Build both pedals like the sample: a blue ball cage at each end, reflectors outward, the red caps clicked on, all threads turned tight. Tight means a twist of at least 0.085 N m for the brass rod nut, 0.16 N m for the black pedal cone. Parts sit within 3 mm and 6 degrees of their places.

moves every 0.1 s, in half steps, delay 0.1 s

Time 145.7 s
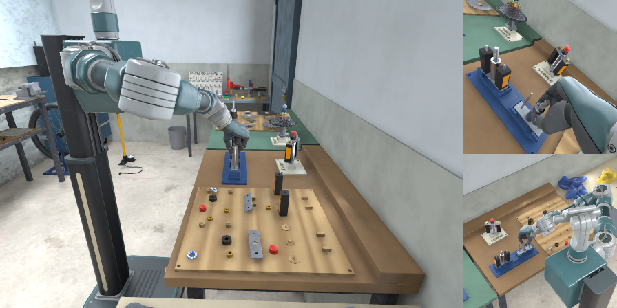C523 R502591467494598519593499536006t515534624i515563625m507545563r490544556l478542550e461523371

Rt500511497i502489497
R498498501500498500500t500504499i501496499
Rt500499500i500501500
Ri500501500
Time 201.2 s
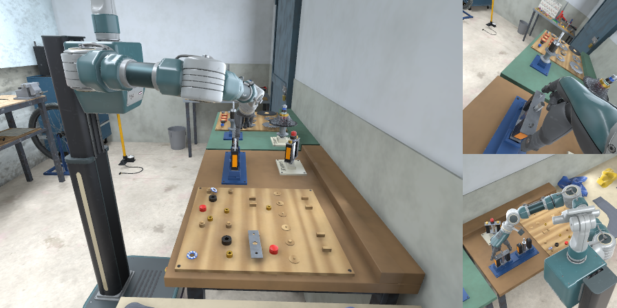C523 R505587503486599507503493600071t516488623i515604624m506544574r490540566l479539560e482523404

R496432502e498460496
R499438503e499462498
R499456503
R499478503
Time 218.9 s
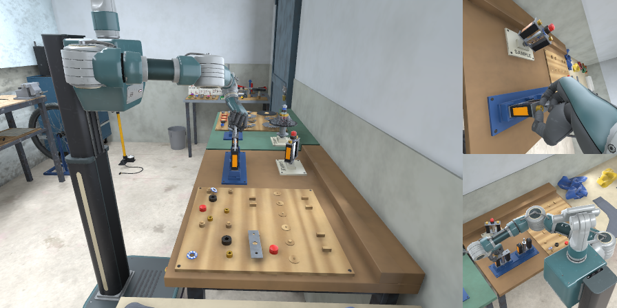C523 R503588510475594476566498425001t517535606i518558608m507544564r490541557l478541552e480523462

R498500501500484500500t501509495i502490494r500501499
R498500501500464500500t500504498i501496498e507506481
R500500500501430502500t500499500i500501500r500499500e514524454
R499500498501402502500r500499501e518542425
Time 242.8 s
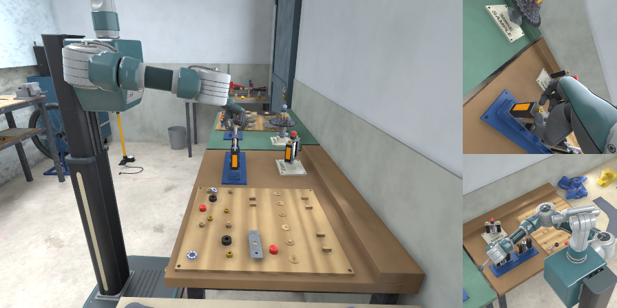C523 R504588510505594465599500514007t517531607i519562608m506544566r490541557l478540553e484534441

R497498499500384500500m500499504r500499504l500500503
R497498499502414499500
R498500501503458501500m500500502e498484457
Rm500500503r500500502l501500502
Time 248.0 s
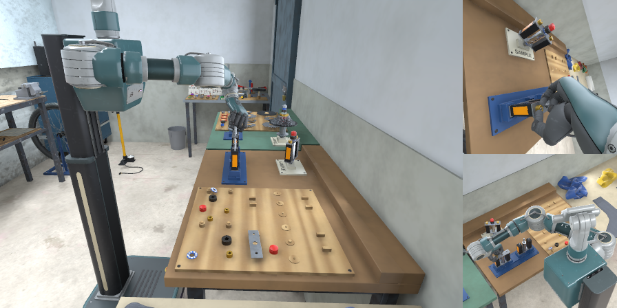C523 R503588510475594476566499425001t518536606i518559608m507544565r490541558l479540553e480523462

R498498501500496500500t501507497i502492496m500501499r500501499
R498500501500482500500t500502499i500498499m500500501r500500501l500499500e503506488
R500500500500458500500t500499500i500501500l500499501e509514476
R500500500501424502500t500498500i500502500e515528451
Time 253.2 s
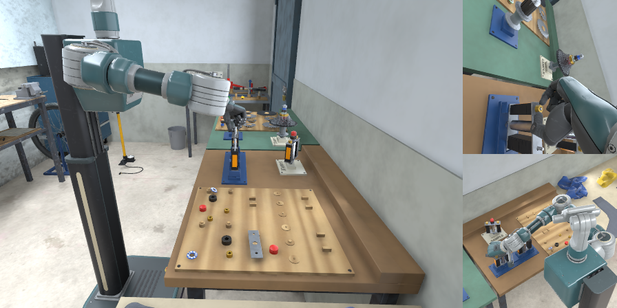C523 R505588510529594480559500581005t518533606i518562607m507543574r490540565l479539559e484533418

R497500503498556501500i501496500
R499500503500596500500t500500499i500498499e502524594
R498502505499618498500t501504497i501495497m500500497r500500497l500500498
R497500503497622499500t502510494i502491495l501500497
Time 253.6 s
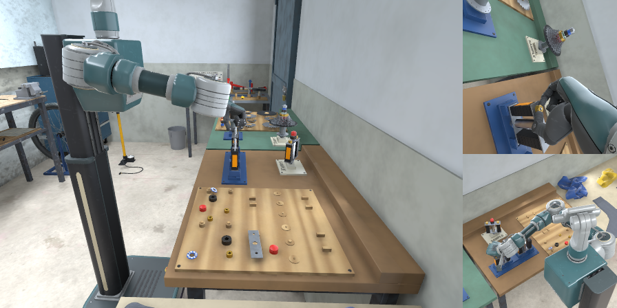C523 R505588510516594469589500545003t517534607i518559607m507544574r490540566l479539560e484536428

R496500502498620501500m500500497r500500497e485508610
R496500500497616499500t502512494i502490495m500500497r500500497l501501497e495438599
R496498500497616499500m500500497r500500497e496398597
R497498499497616499500m500500497r500500497l500500498e486406590
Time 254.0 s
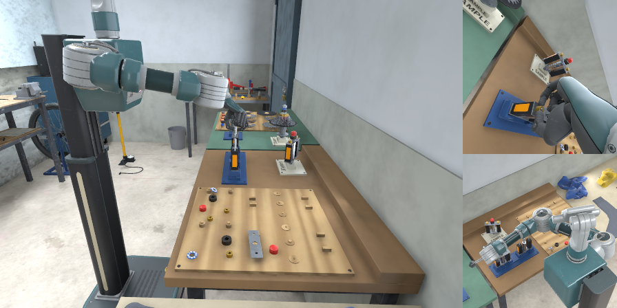C523 R504588510488594467593499464002t517535606i520558607m507544570r490540562l479540556e482536450

R497496499500582500500m500500497r500500497l500500498e487448557
R496496500500536500500
Rm500500497r500501498l500501498
hold
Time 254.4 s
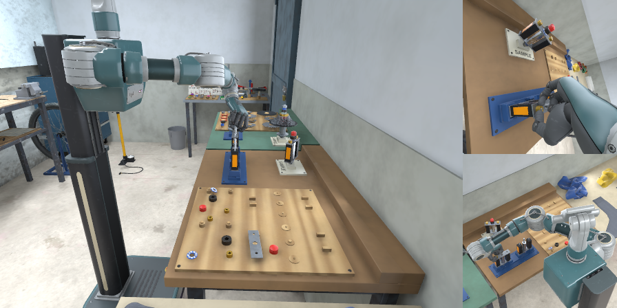C523 R503588510475594476566498425001t517536606i521559608m507544566r490540559l479540553e480523462

Rm500500497r500501498l500501498
hold
Rt503509495i500491495m500501499
R497500499500488500500t501504498i500496498
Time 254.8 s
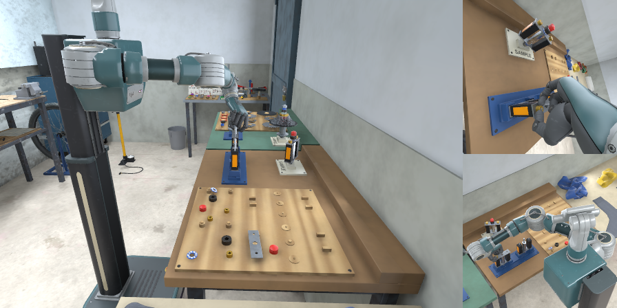C523 R503588510475594476566498425001t517536606i521559608m507544563r490541557l478541551e480523462

R497500499500470500500t500499500i500501500m500500501r500500501l500500501e506506484
R499500498500438500500e513520461
R499500498501408502500t500498500i500502500e517540433
R499500498503390501500t500498500i500502500e518548415
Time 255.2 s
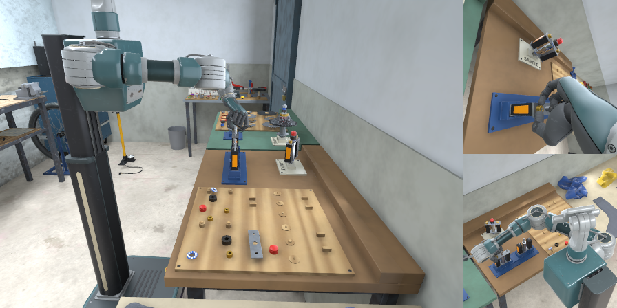C523 R503588510483594469586499450003t517534606i521560608m507544564r491541557l478541552e481525459

R499500498502386499500t500498500e514550401
R499500498502386499500e506556394
R499498498502384499500e503534386
R499498498502384499500
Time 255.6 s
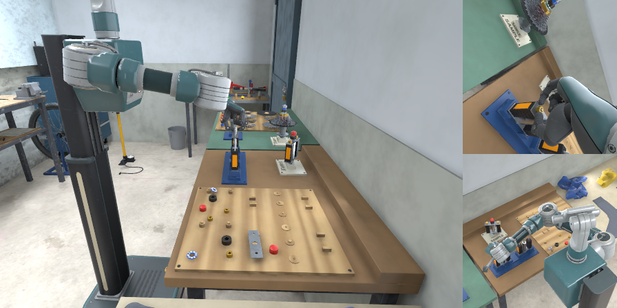C523 R504588510510594466596500528006t517532606i520562608m507544564r491541558l478541552e484535440

R497500499500388500500
R497500499500422500500
R498500501502466499500i499500500m500499504r500500502l500500502
Ri498501500m500500506r500500504l500500503
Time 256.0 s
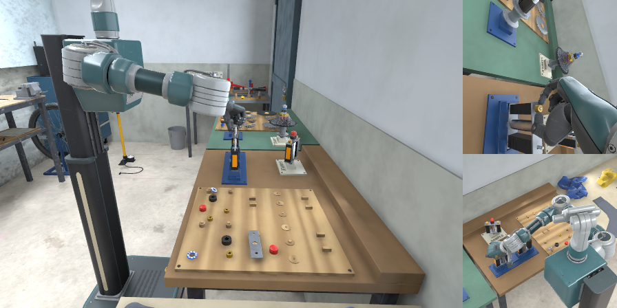C523 R505588510529593479559500581006t517532606i520562608m507544564r491541558l478541552e484534419

Rt500499500m500500506r500499503l501498505
Rt501499500m499500506l500499503
Ri499500500r500500502
Rt501504500i500496500m500500503r499500505l500499503
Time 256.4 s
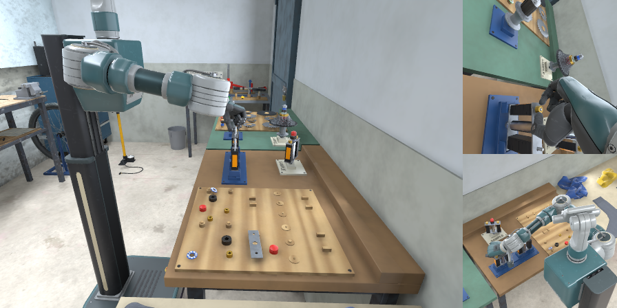C523 R505588510529594479558500581007t517531606i519563608m506544572r491540561l478540557e484534418

R498500501500506500500i500495500l501499503
R496502502498528501500t500504500i500495500m500500501r500500503e504502527
R497502503498570501500t500499500i500499500
R499502503498604501500t500503498i501495497m500500499r500500499l500500499
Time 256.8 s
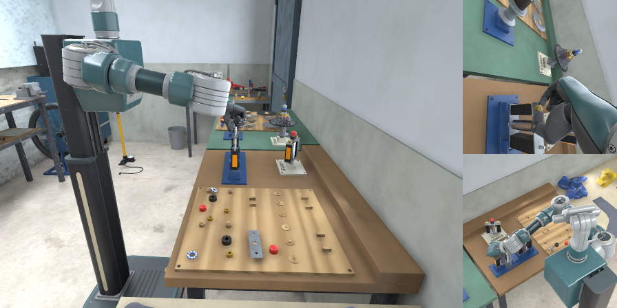C523 R505588510525594475569500572002t518535606i518559608m506543574r490540566l479539560e484534420

R499500503500620500500t501508496i502491495m500500497r500500497l501500497e492534616
R498498501499622498500t502511494i502490494
R496500502497618499500i502491495m500500497r500500497l501501497e489486609
R494500501496614500500t502512494i501490495m500500497r500500497l501500497e495426599
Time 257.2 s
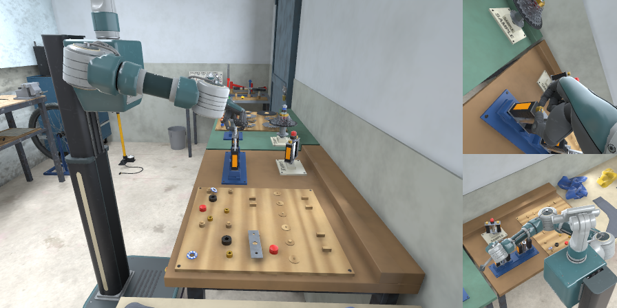C523 R504588510499594466600500497002t517534606i519558607m506543571r490540563l479539557e483540441

R496498500497616499500m500500497r500500497e493398596
R496498500497610499500m500500497r500500497l500500498e484418585
R496496500500570500500
Rt504512494i502489495m500500497r500501497l500501498
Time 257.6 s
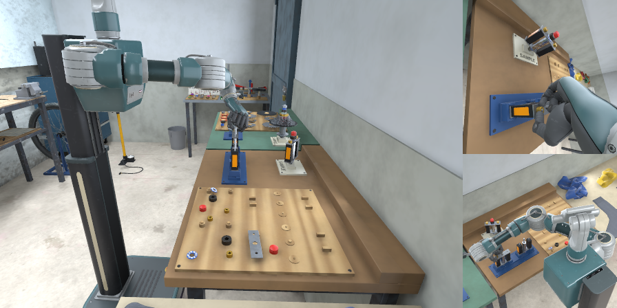C523 R503588510476594474570498428002t516534606i518559608m506544567r490540560l479539554e481525460

hold
Rt504512493m500500497l500501498
R497498499500500500500
Rm500501498r499501499l500501499
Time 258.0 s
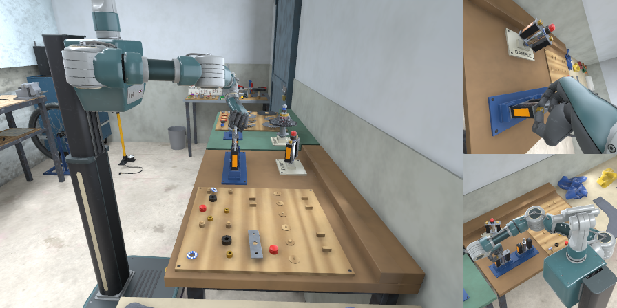C523 R503588510475594476566499425002t516534607i518559608m506544564r491541557l479540552e480524462

hold
hold
R497498499500500500500m500501500r500502499
hold
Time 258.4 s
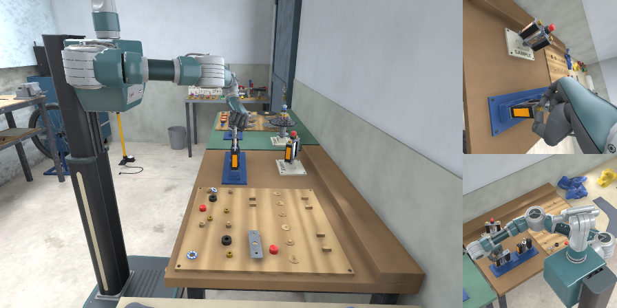C523 R504588510475594476566499425003t517534607i518558608m506545563r490542556l478541551e480524462

hold
hold
R495500498500496500500t503511494i502490495l500501500
R493500499t502505497i501495498
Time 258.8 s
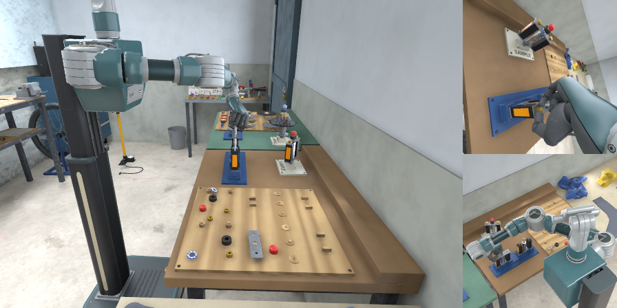C523 R504588510475594476565499424003t517534607i518558608m506545563r490543556l478541551e480524463

R493500499501496502500t500499500i500501500l500499500
Rl500499500
R495500498t499498500i499502500
Rt500497500i500502500
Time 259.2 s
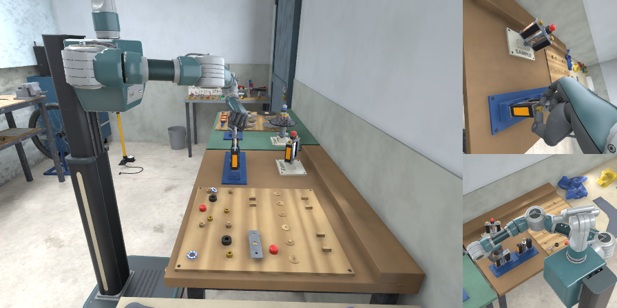C523 R503588510474594476567499426004t517533606i518560608m506545563r490543556l478541551e480524462

Rt500497500i500502500
Rt500499500
Ri499501500m500499505r500499502l501498502
R499500498t501500500i500501500m500499506r500498506l501498505
Rm500500506r500499504l500500504
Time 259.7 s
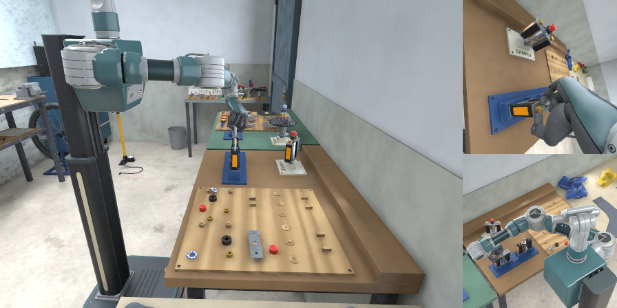C523 R503588510474594476567499426008t517531606i518562608m506545564r490543556l478540551e480524462

Rm500500506r500497504l500500503
Rm500499505r500498504
R497498499l501500502
R497488499t500497500i499503500e501486502
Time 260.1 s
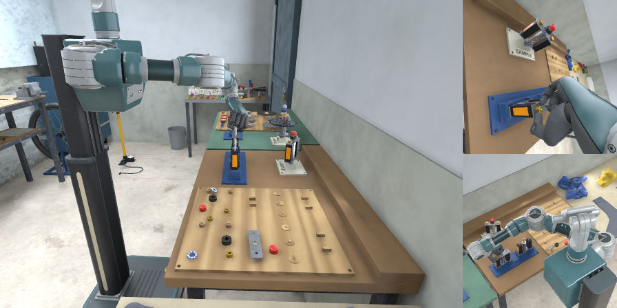C523 R503588510474594476567499426007t518531606i518563608m506544572r490539562l478539556e480524462

R497472499m500500501r500500502l500500502e501468497
R498452490501494497500r500501502l500500502e508456483
R495438476501488497500e512448464
R495436452503478497500e518442434
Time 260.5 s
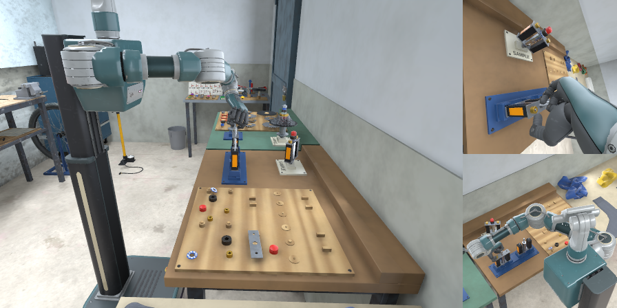C523 R503583509475594476568499427011t518528606i517566608m506543574r490540565l478539558e481519461

R493444428505466497500
R491458409507456497500
R490472397509450496500e513486357
R490484392509446496500
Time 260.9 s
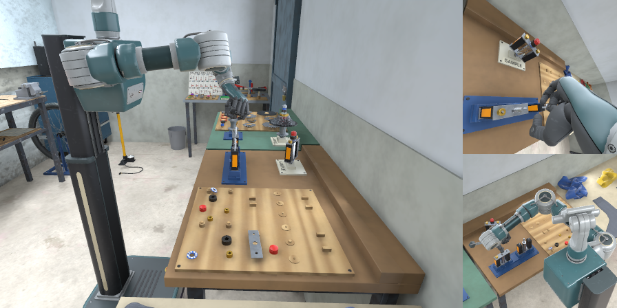C523 R502571496483595474583499444011t518528606i517566608m506543574r490540566l478540559e485507442

R489494390509446496500
R488502393510446498500
R488508393508446498500
R488512393509446500500e427504327
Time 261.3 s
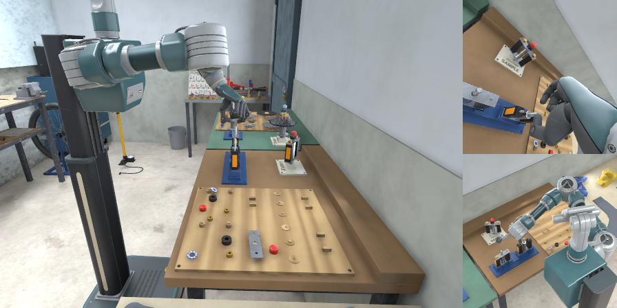C523 R501570474496597477598500480012t518528606i517566608m506543574r490540566l478540559e482506409

R489518395509446500500e404508331
R490520397512446501500e379518338
R492524396510448502500e360526349
R492528396510448502500e346528371
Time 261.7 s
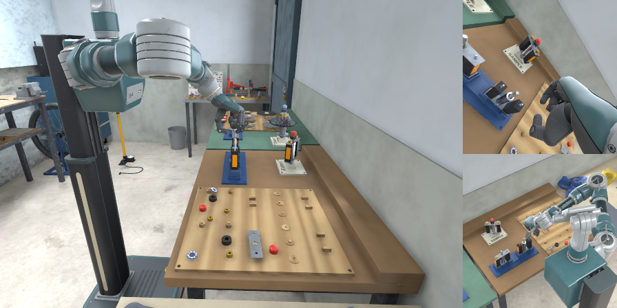C523 R499573452503599484598500519012t518528606i517566608m506543574r490540566l478540559e463507374

R492534398509448505500e347528399
R495536403509450505500e363526427
R496538409509454505500e388520453
R495544414506456504500e413516470
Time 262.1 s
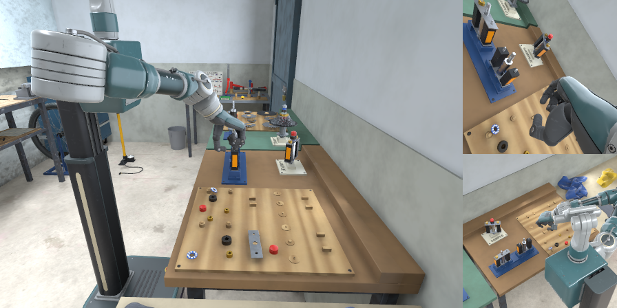C523 R497580430504600491585501553012t518528606i517566608m506543574r490540566l478540559e434513353

R496550420506458504500
R496558425506460504500
R496570434504464505500
R497576446503470503500
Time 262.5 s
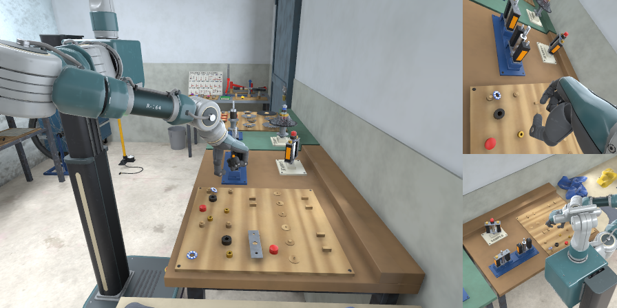C523 R497591413502600498566501575012t518528606i517566608m506543574r490540566l478540559e420516348

R497574466501478502500
R496566482500488500500
R497548495500494500500
R497532499
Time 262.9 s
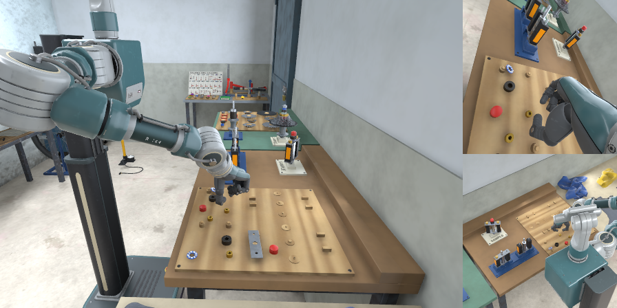C523 R496606405500600499553501585012t518528606i517566608m506543574r490540566l478540559e422520349

R499514503
R497504503
hold
hold
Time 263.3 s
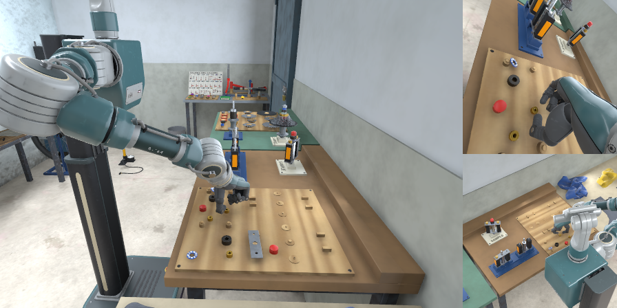C523 R496611404500600500552500585012t518528606i517566608m506543574r490540566l478540559e424522349

hold
hold
R498498505
R496498506
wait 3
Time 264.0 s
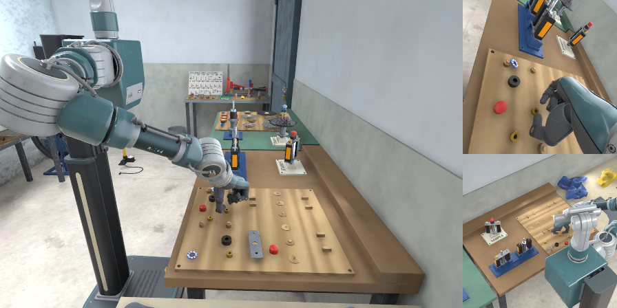C523 R496611405500600500552500585012t518528606i517566608m506543574r490540566l478540559e424522349

R499500503e504492500
R499506503e508498503
R499508503
R496512502
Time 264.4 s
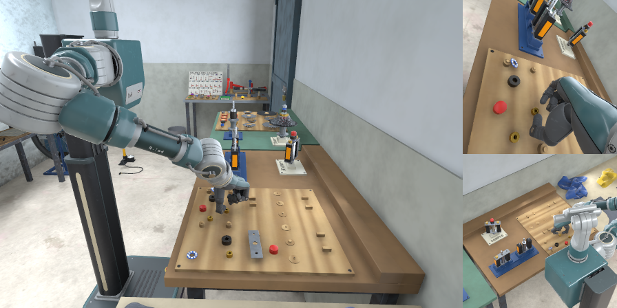C523 R496612405500600500552500585012t518528606i517566608m506543574r490540566l478540559e425521350

R498510501
R499510503
R499510503
R497508503
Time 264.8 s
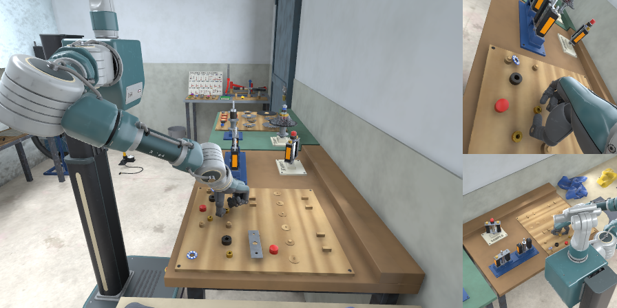C523 R496614405500600500552500585012t518528606i517566608m506543574r490540566l478540559e426522350

R497504503
hold
R499500503
hold
Ri500499500
Rt500505500i501494500
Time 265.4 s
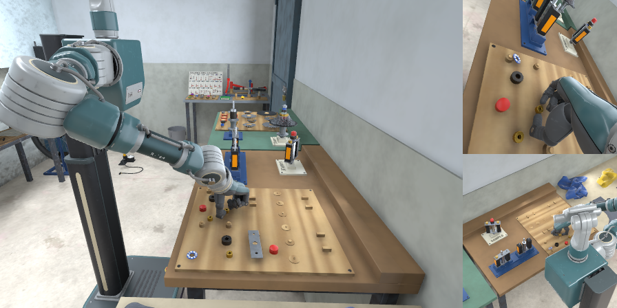C523 R496615405500600500552500585012t518528606i517566608m506543574r490540566l478540559e426523350

hold
Ri501494500
Rt500502500i501494500
Ri501494500
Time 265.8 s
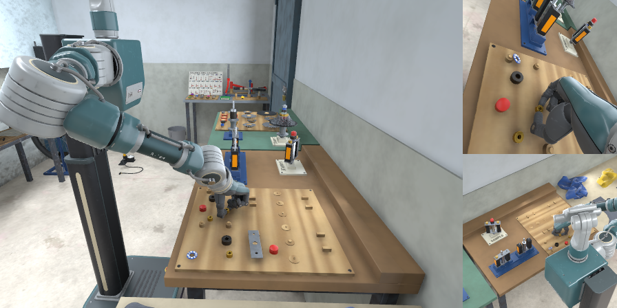C523 R496615405500600500552500585004t518533606i518559608m506543574r490540566l478540559e426523350

Rt500499499i500498498
Rt500503498i500497497m500500498r500500498l501500499
Rt501507496i501495496m500500497r500500497l501500497
Rm500500497r500500497
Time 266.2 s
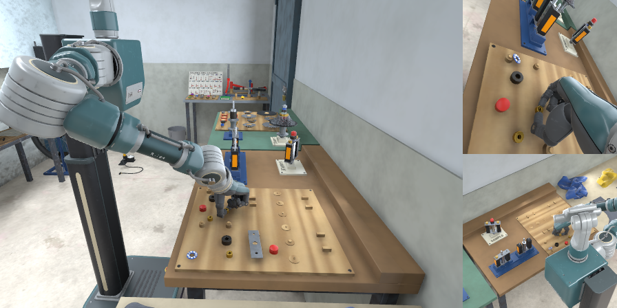C523 R496615405500600500552500585003t517533606i518557608m506543573r490540565l479540559e426523350

Rt501507497i501492496m500500497r500500497l500500498
Rm500500497r500500497l500500498
Rm500500497r500500497l500500498
Rm500500497r500500497l501501498
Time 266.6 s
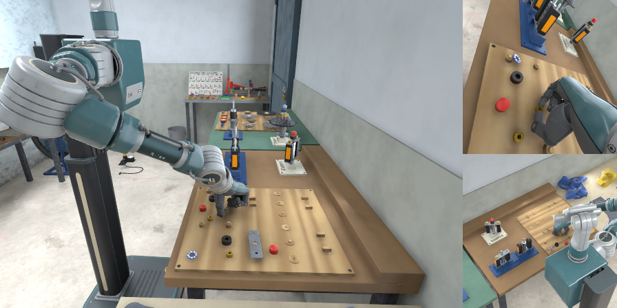C523 R496615405500600500552500585002t518534606i518557608m507544569r490540561l479540555e426523350

R497486503
R497468503m500500497r500501497l500501498
R500444509
R499422518m500500497l500500498
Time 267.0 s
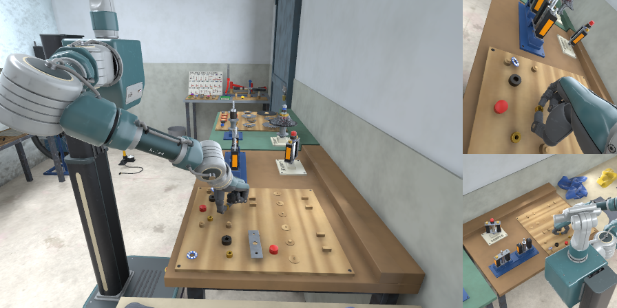C523 R496611405500600500552500585002t518534606i518557608m507544566r491541558l479541553e425522350

R501410535m500501498r499501499l500501498
R501410555
R505420573e521472508
R507430587500502500500r500501499e542468514
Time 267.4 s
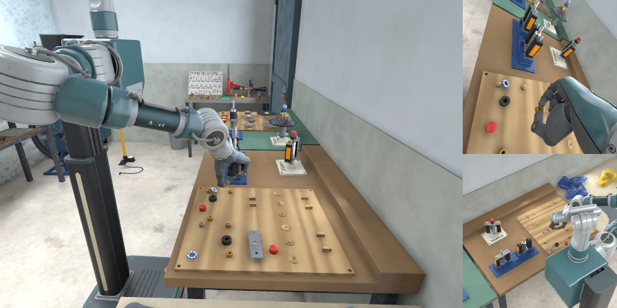C523 R497593413500600500552500585002t518534606i518557608m507544563r490542557l478542551e422518349

R507442596
R504450599
R506458603
R505464606e577466542
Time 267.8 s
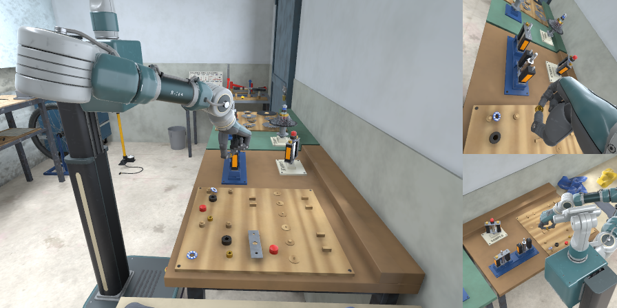C523 R499582432500600499553500585002t518534606i518557608m507545563r490542556l478542551e433512353

R506470608e580470549
R506474608500502500500e577470552
R505480610
R505482610502502499500
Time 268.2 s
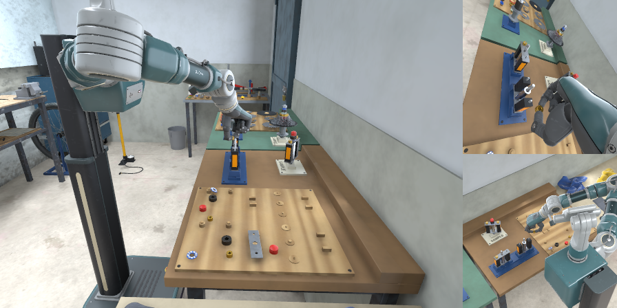C523 R500576454500600499554501584002t518534606i518557608m507545563r490542556l478542551e450505363

R506490609
R507494611502502499500e572494579
R506504609500502500500e569496587
R505512606e562506586
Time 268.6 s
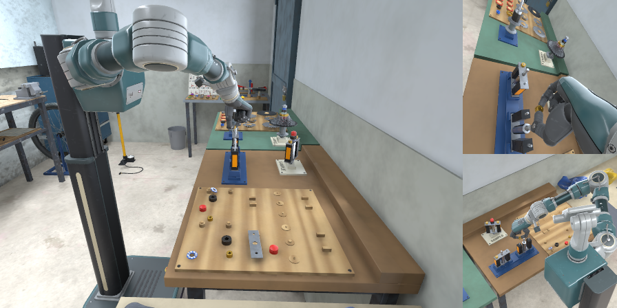C523 R503574477500600500554500584002t518534606i518557608m507545563r490542556l478542551e466502378

R504524591e550520576
R503534569e537526562
R500540542502502499500e524526542
R498536521e513526523
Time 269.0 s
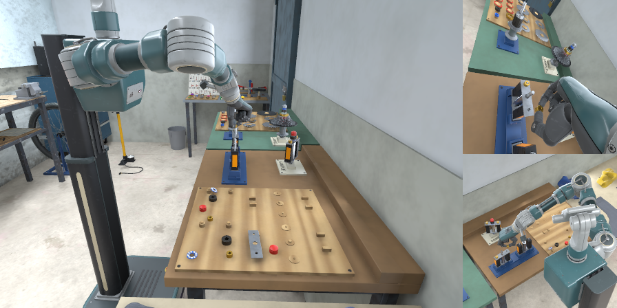C523 R504580493500600499555501584002t518534606i518557608m507545563r490542556l478542551e477505395

R499522507e505520506
hold
hold
hold
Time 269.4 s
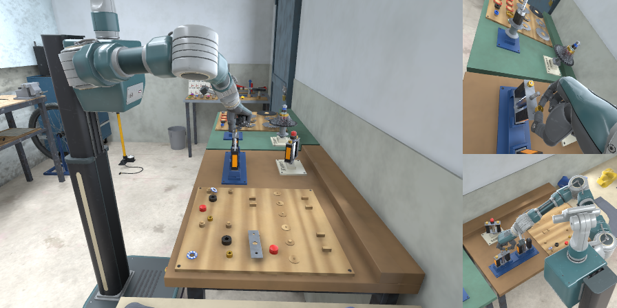C523 R504584495500600500555500583002t518534606i518557608m507545563r490542556l478542551e478508397

hold
R498502501
R498506501
R499506503
R497506503
R497506503
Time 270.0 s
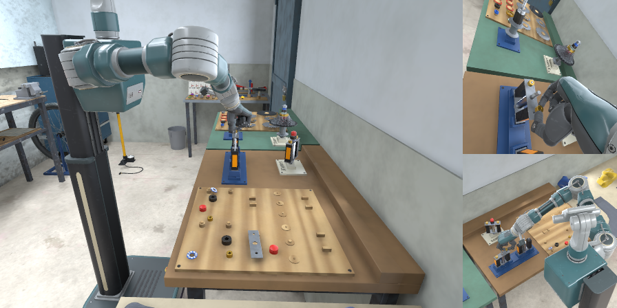C523 R504585495500600500555500583002t518534606i518557608m507545563r490542556l478542551e479509397

R496506502
R498506501
R498506501
R498510501
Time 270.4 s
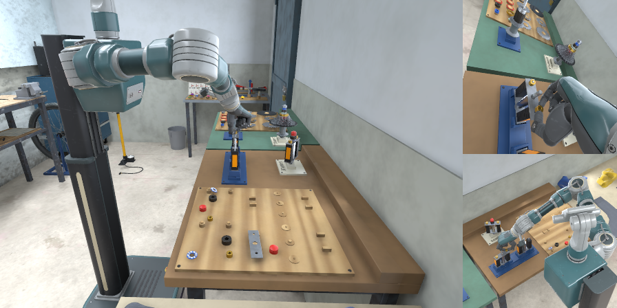C523 R504586495500600500555500583002t518534606i518557608m507545563r490542556l478542551e479510398

R499510503497500499500
R499508503
hold
hold
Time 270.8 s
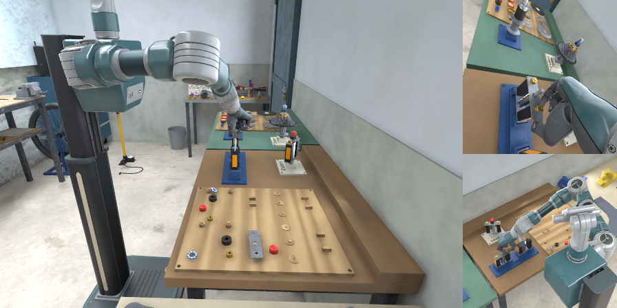C523 R504588495501600499555501583002t518534606i518557608m507545563r490542556l478542551e479511398

hold
R496502502500518500500
R496502502500542500500
R496502500500572500500
